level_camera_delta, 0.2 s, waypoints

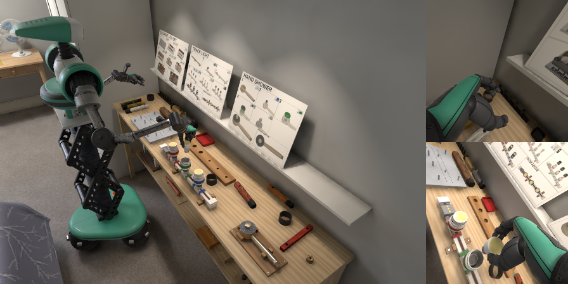R -135 871 1227, 1 100 0, 39 -1 92, 35, tips 15 21 124, 24 71 126, 5 72 125, -10 43 56, -22 42 51. L -518 882 2010, 75 64 17, 21 1 -98, 52, tips 15 -13 124, 24 -81 125, 6 -80 125, -10 -41 66, -21 -39 60. Base. Camera 1096, 0 58 82, 100 -1 0

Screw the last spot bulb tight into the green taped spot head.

R494535481499490501485t503538486i498479493m500480492r500500500l501499501 L500500500500500500501t500500500i500499500m500499500r500500500l500500500 B500501500
